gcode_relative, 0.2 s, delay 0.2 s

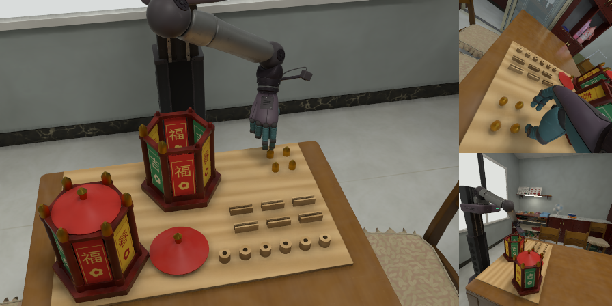R 403 202 880, 0 0 -100, 94 -33 0, 36, tips 15 21 124, 24 72 125, 6 72 125, -10 41 66, -21 39 60. Base. Camera 1427 -115 1756, -74 15 -65, 19 98 0

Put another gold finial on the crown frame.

G91 G1 X-0.2 Y0.1 Z-1.3 A0.1 B0.0 C-0.1 S36.5
